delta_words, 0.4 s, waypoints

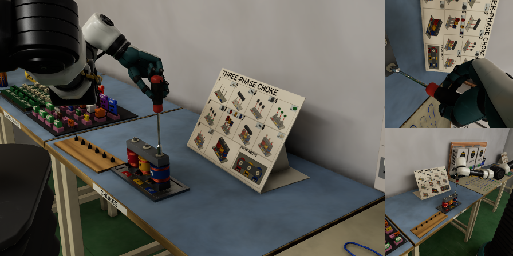R -103 388 1277, 43 65 -63, 66 26 71, 24, tips 14 30 124, 24 70 125, 7 69 125, -10 43 56, -22 42 51. Base. Camera 663, 0 35 94, 100 1 0

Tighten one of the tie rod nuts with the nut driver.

R right 1 up 1 away 1 cw 6 close 15t505525490i498489497m499486495r500500500l501498502 B500500500
